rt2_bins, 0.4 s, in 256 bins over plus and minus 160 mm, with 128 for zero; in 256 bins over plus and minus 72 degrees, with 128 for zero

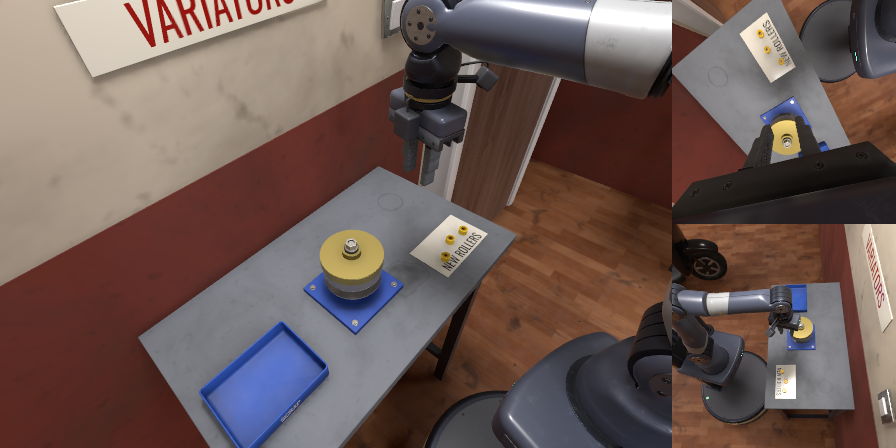R 452 124 276, 1 0 -100, -100 0 -1, 33. Camera 108 459 631, 63 -32 -71, -51 -86 -6

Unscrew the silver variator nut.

0 148 197 111 128 129 65 178
